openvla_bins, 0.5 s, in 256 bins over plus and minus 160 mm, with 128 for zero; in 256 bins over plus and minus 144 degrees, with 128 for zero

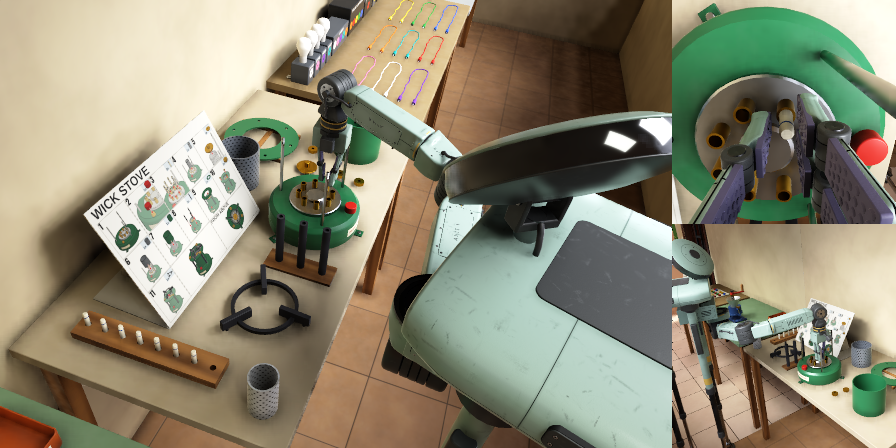R -21 -125 1370, -10 73 67, 95 27 -16, 18. Base. Camera 959, 10 -73 -67

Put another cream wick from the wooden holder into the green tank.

129 86 80 128 128 128 46 128 128 128
